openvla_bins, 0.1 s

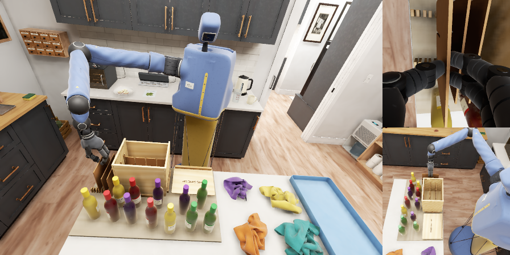R -521 190 1003, 5 81 59, 100 -4 -3, 0, tips 0 -12 176, 15 9 178, -15 10 177. Base. Camera 1016, 9 -80 -59

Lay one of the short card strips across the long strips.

130 116 119 128 127 129 0 128 128 128 128 128 128 128 128 128 128 128 128
